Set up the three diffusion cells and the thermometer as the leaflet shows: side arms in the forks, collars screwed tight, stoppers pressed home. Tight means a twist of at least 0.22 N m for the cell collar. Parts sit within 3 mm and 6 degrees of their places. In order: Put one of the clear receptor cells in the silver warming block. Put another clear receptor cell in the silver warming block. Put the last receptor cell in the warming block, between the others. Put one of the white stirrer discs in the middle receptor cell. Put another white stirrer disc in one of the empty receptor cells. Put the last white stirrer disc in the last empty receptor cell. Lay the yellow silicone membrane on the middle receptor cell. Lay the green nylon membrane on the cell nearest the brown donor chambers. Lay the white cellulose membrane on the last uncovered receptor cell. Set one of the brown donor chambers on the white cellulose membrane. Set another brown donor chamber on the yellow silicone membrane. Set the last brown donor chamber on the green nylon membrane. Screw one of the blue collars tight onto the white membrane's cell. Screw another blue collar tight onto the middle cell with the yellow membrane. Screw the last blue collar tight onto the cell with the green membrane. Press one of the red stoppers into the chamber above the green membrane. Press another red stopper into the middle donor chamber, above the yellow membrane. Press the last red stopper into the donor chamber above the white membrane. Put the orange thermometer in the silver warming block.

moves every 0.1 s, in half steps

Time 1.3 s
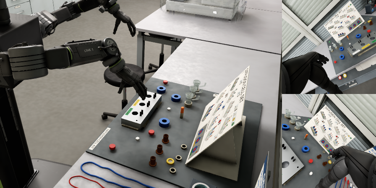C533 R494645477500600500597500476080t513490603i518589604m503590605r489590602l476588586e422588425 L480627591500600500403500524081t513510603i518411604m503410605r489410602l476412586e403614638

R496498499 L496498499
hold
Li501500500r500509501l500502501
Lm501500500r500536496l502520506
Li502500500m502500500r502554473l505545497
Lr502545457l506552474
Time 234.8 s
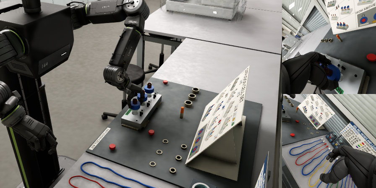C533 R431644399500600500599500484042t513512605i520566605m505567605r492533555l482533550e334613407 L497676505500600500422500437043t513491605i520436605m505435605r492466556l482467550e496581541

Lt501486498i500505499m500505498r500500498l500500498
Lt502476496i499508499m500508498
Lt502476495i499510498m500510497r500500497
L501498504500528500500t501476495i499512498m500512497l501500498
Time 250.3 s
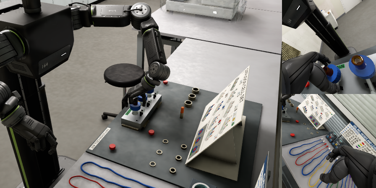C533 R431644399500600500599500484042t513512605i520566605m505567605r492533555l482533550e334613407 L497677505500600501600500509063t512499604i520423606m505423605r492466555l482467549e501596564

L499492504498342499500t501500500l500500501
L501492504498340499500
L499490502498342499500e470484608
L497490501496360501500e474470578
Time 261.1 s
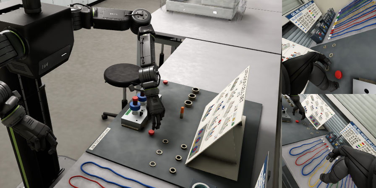C533 R431644399500600500599500484042t513512605i520566605m505567605r492533555l482533550e334613407 L516683480499600501465499594052t513493605i520429605m505429605r492466556l482467550e501604567

hold
hold
hold
L498516499t500497500i500502500m500503500
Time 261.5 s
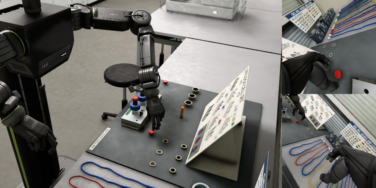C533 R431644399500600500599500484042t513512605i520566605m505567605r492533555l482533550e334613407 L516684480499600500465499594052t513493605i520429605m505429605r492466556l482467550e501605567

L496530499t500495500i500505500m500505500
L494544498m500505500
L496550499501500498500t500495500i500505500m500505500
L496546499t500496500i500505500m500505500
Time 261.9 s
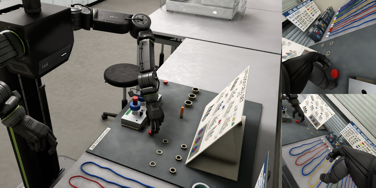C533 R431644399500600500599500484042t513512605i520566605m505567605r492533555l482533550e334613407 L515690479499600501465499594041t513487605i520434606m505435605r492466556l482467550e500608566

L497538501t500496500
L497524501
Lt501488498i499507499m500506498r500500498l500500499
L499504502498500499500t500498500i499502500m500501500r499500500l501500500
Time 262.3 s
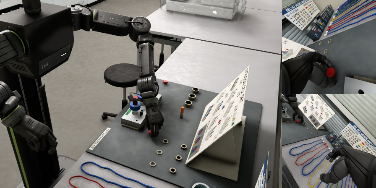C533 R431644399500600500599500484042t513512605i520566605m505567605r492533555l482533550e334613407 L515694479500600501465499593028t513480604i520440605m505440604r492466555l482467549e500612565

Lt500501500i500499500m500499500l500500501
Li500497500r500500501l500500501
hold
Lt500498500i500503500m500503500
Lt500495500i500504500m500505500
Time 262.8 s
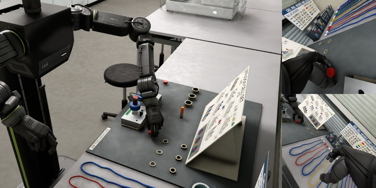C533 R431644399500600500599500484042t513512605i520566605m505567605r492533555l482533550e334613407 L515694479500600500465500594032t513483604i520438605m505439605r492466556l482467550e500612565

Li500504500
Lt500496500i500505500m500505500
Lt500496500i500504500m500505500
Lt500496500i500505500
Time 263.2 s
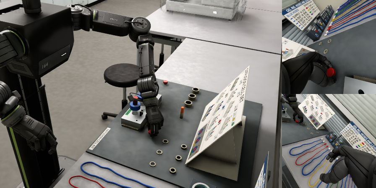C533 R431644399500600500599500484042t513512605i520566605m505567605r492533555l482533550e334613407 L515694479500600500465500594022t513478604i520444605m505444605r492466556l482467550e500612565

Lt500501500i500505500m500499500
Lt500495499i500502499m500503499
Lt501484495i499506498m500508497r500500498l500500498
Lt502477492i499509497m500511496l501500498
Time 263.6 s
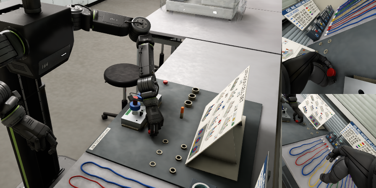C533 R431644399500600500599500484042t513512605i520566605m505567605r492533555l482533550e334613407 L515694479500600500465500594020t513478604i520446605m505446605r492466555l482467550e500612565

L499496504t502479493r500500497
L498472506i498510497l501500498
L495444513m499511496r500500498e505460517
L493412531r500500498l500500498e503438544
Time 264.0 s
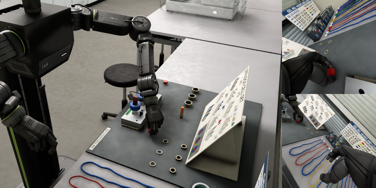C533 R431644399500600500599500484042t513512605i520566605m505567605r492533555l482533550e334613407 L515692480500600500465500593018t513476604i520446605m506446605r492466553l483467547e500610566

L487394555r500500498l500500498e498426570
L479390582t502477492i499511496m499511495r500500498e490426594
Re501496498 L474398603t502474490i499513495m499513494r500500498l500500498e479430613
L470410619t503472488i498514495m500514493r500500498
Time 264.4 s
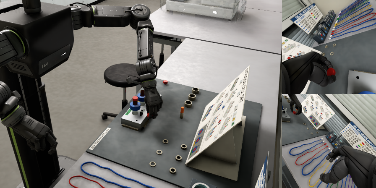C533 R431644399500600500599500484042t513512605i520566605m505567605r492533555l482533550e334613407 L513676489501600500464500593017t513476604i520446605m504446605r492466550l482467545e499600579

L469424629r500500498l500499498
L466438637r500499498
L465450638t502472488
L467468628
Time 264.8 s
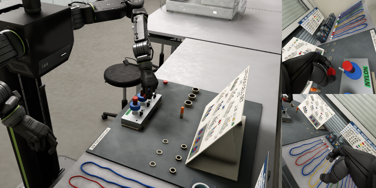C533 R431644399500600500599500484042t513512605i520566605m505567605r492533555l482533550e334613407 L509665509501600500464501593017t514476604i520446605m506446605r492466548l482466543e491594600

L469486610
L477500575r499499499l500499499
L487510542
Le488512517
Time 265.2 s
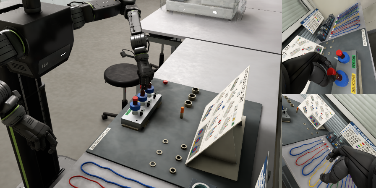C533 R430644400500600500599500484042t513512605i520566605m505567605r492533555l482533550e334613406 L505664523500600500465501594017t514476604i520446605m506446605r492465547l482465543e481595613

hold
L499502504
hold
hold
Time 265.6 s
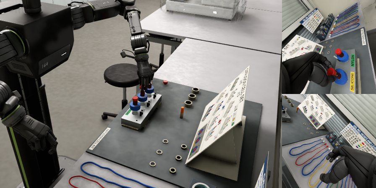C533 R431644399500600500599500484042t513512605i520566605m505567605r492533555l482533550e334613406 L505665523500600500465500594017t514476604i520446605m506446605r491465547l482465542e481596614

hold
hold
L499502502
L499506502
L499510502
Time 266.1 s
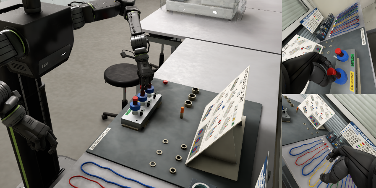C533 R431644400500600500599500484042t513512605i520566605m505567605r492533555l482533550e334613406 L505665523500600500465500594017t514476604i520446605m506446605r491465547l482465542e481597614

L498512499
L498514499
L497514501
L497516501
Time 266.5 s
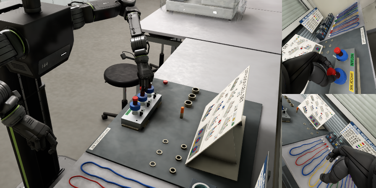C533 R430644400500600500599499484042t513512605i520566605m505567605r492533555l482533550e334613406 L505667523500600500465500594017t513476604i520446605m506446605r491465547l482465542e481597613

L499518502
L499522502
L499526502500500500500
L499526502
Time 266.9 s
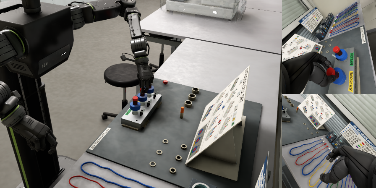C533 R431644399500600500599500484042t513512605i520566605m505567605r492533555l482533550e334613406 L506669523500600500465500594017t513476604i520447605m506446604r491465547l482465542e482598613

L499522504
hold
hold
L498518506
L501500504
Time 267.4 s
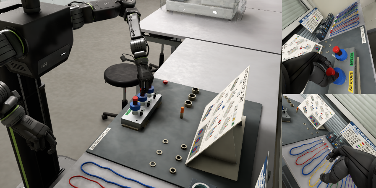C533 R430644399501600500599499484042t513512605i520566605m505567605r492533555l482533550e334613406 L505669523501600499465501594017t512476604i520447605m506446604r491465547l482465542e482598613

hold
L501502504500500500500
hold
hold
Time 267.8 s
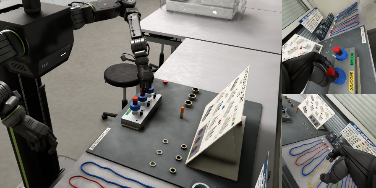C533 R431644399500600500599500484042t513512605i520566605m505567605r492533555l482533550e334613406 L506669523501600499465501594017t513476604i520447605m506446604r491465547l482465542e482598613

hold
L499500502
hold
hold
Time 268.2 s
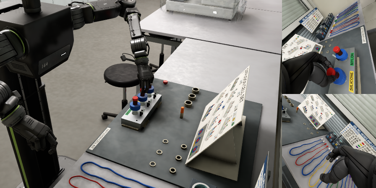C533 R431644399500600500599500484042t513512605i520566605m505567605r492533555l482533550e334613406 L506669523501600499465501594017t513476604i520447605m506446604r491465547l482465542e482598613

hold
L497498501
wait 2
L499500502
Lt502478493i499510497m498511496r500499500
Lt501492498i500504499m499504499
Lt500501500i500499500m501500500r500501500
Lt500501500m501499500r500501500
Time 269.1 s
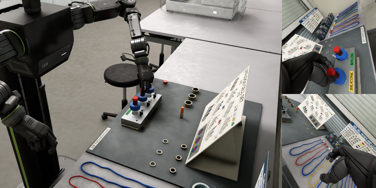C533 R431644400500600500599500484042t513512605i520566605m505567605r492533555l482533550e334613406 L506669523501600500465501594019t513477604i520446605m506446605r491464547l482465542e482598613

Lt500501500i499498500m501498500
Lt500502500i499498500m500497500
Lt500505500i500494500m500494500r500500501l500500501
Lt500511500i500488500m500489500r500501503l500501503
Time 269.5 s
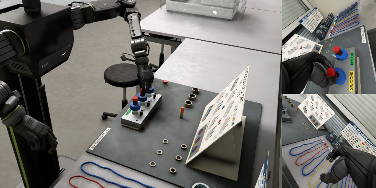C533 R431644400500600500599500484042t513512605i520566605m505567605r492533555l482533550e334613406 L506669523501600500465501594028t513481604i520441605m506440605r492465547l482465543e482598613

Lt500513500i500486500m499487500r500499504
Li500490500r500501505l501502505
Lt500505500l500500503
Lr500500502l500500503
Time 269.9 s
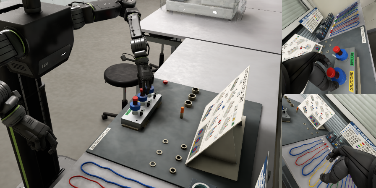C533 R431644400500600500599500484042t513512605i520566605m505567605r492533555l482533550e334613406 L506669523501600500465501594051t512493604i520429605m506429605r492466553l482466548e482598613

Lr500500502l500500501
Ll500500501
L499496504r500500502
L502480511l500500501
L508464526r500500501
L524462557
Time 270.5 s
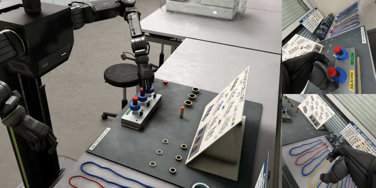C533 R431644399500600500599500484042t513512605i520566605m505567605r492533555l482533550e334613406 L506667524501600500465501594051t512493604i520429605m506429605r492466555l482467549e480597614

L540470589
L553490614501500503500l501501501
L559506625
L562518630
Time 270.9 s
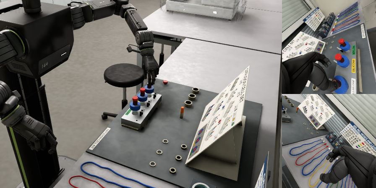C533 R430644400500600500599500484042t513512605i520566605m505567605r492533555l482533550e334613406 L513664539500600500465500594051t512493604i520429605m506429605r492466555l482467550e471598623

L562528629
L562534629
L560538628
L560542628
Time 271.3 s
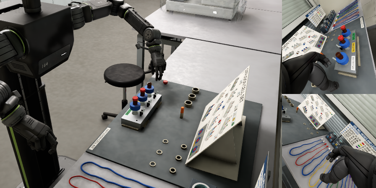C533 R431644400500600500599500484042t513512605i520566605m505567605r492533555l482533550e334613406 L523669558499600500465500594051t512493604i520429605m506429605r492466555l482467550e465600627

L560544628
L559550627
L558552623
L550552609
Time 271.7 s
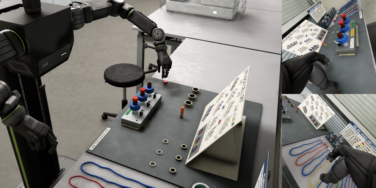C533 R431644400500600500599500484042t513512605i520566605m505567605r492533555l482533550e334613406 L532676577499600499465500594051t512493604i520429605m506429605r492466555l482467550e465601627

L542548590
L528540559
L514530533
L503518514
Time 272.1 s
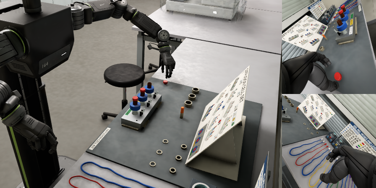C533 R431644400500600500599500484042t513512605i520566605m505567605r492533555l482533550e334613406 L538683588499600500465500594051t512493604i520429605m506429605r492466555l482467550e469603624

hold
hold
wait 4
L498498499
hold
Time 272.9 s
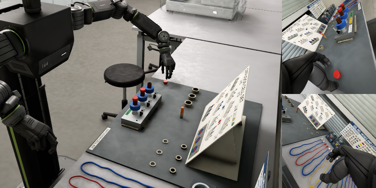C533 R431644400500600500599500484042t513512605i520566605m505567605r492533555l482533550e334613406 L538684589500600500465500594051t512493604i520429605m506429605r492466555l482467550e470603624

hold
L498498499
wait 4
L501514496t500495500i500505500m500505500
L503528492
L503542492t500495500i500505500m500505500
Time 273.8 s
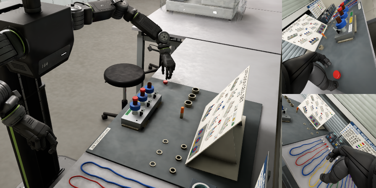C533 R431644400500600500599500484042t513512605i520566605m505567605r492533555l482533550e334613406 L538686588500600500465500594045t513490605i520433605m505432605r492466555l482467550e471604623

L502546494t500496500i500505500m500505500
L499544497t500496500m500504500
L499538497t500499500i500501500m500501500
L498524499t500493499i500504499m500503499l500500499
